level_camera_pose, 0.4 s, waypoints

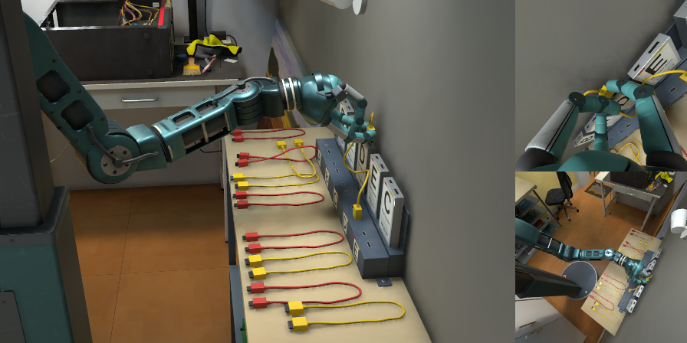R 210 498 1092, 86 50 8, -50 86 -5, 22, tips 0 22 124, 16 9 151, -15 9 151. Base. Camera 688, 0 48 88, 100 0 0
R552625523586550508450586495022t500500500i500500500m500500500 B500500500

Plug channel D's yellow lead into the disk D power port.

R552625523586550505450586491007t500500499i478487487m522488486
